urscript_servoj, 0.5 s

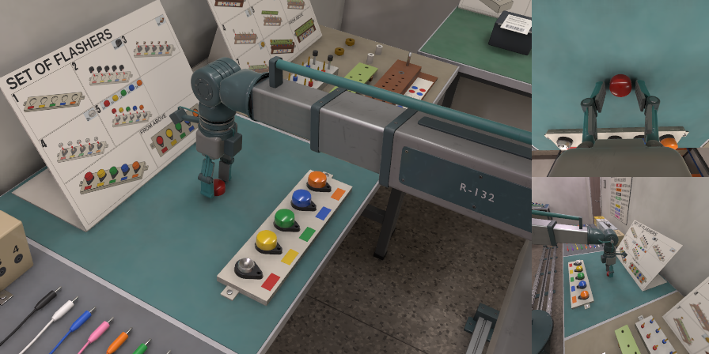R joints 8 83 104 103 0 -83 -8, 705 -97 21, 0 0 -100, 0 -100 0, 49. Torso joints 623. Camera 213 649 771, 35 -69 -63, -86 -50 6
servoj([0.1480, 1.4472, 0.104, 0.103, 0.0006, -1.4498, -0.1450])
rq_move(124)
set_torso([0.623])

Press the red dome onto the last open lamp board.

servoj([0.1480, 1.4466, 0.104, 0.103, 0.0006, -1.4489, -0.1449])
rq_move(183)
